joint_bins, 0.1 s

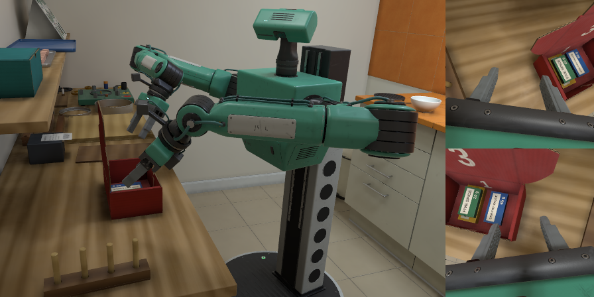R joints 108 40 -92 125 -108 81 -103, 547 -100 157, 57 11 -81, 20 -98 0, 62. L joints 119 58 -112 102 110 -46 -1, 665 247 176, 47 -50 -72, -67 -74 8, 65. Torso joints 524. Base. Camera 916 1038 538, -48 -80 -34, -86 50 4

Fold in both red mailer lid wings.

129 136 132 115 144 122 93 153 125 124 131 124 129 130 120 151 128 128 128 128
